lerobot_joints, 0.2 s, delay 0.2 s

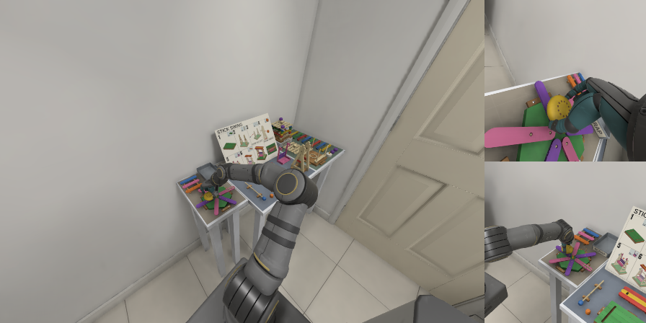R joints 89 49 70 108 -34 28 -27, 481 -183 831, 0 0 -100, 96 27 0, 30, tips 13 10 104, 12 68 105, 5 38 53. Torso joints 454. Base. Camera -1 94 1441, 54 -58 -60, -73 -68 0
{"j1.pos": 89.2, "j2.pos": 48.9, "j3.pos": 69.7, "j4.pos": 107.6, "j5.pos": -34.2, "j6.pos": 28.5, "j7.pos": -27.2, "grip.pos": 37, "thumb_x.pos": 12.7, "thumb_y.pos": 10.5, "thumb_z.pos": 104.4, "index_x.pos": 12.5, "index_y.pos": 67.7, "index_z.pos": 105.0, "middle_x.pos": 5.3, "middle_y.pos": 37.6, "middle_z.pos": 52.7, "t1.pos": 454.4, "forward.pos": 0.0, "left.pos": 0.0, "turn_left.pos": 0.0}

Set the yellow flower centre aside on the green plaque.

{"j1.pos": 86.3, "j2.pos": 46.3, "j3.pos": 65.3, "j4.pos": 110.2, "j5.pos": -35.0, "j6.pos": 22.6, "j7.pos": -21.9, "grip.pos": 18, "thumb_x.pos": 13.8, "thumb_y.pos": 24.8, "thumb_z.pos": 102.6, "index_x.pos": 14.2, "index_y.pos": 52.9, "index_z.pos": 103.1, "middle_x.pos": 5.3, "middle_y.pos": 37.1, "middle_z.pos": 53.0, "t1.pos": 454.4, "forward.pos": -0.1, "left.pos": -0.1, "turn_left.pos": 0.0}
